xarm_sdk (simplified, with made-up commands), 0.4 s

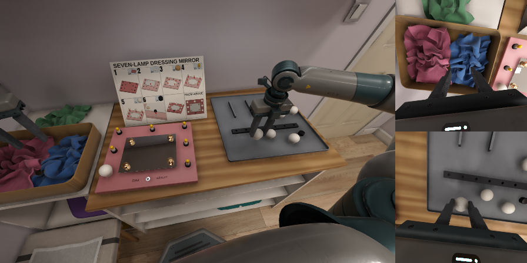R 437 -402 83, 0 0 -100, -20 -98 0, 42. L 611 411 156, 0 0 -100, 12 -99 0, 60. Base. Head -19 49. Camera 128 -26 573, 62 -21 -76, -33 -95 0
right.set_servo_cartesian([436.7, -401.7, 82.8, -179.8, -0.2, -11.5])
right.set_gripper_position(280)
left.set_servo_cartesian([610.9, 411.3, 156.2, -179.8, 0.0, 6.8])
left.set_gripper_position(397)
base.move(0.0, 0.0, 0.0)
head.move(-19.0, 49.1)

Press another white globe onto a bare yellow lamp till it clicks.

right.set_servo_cartesian([457.4, -318.0, 123.1, -179.9, 0.1, -11.5])
right.set_gripper_position(214)
left.set_servo_cartesian([611.3, 411.6, 155.8, -179.9, 0.0, 6.8])
base.move(0.0, 0.1, 0.0)
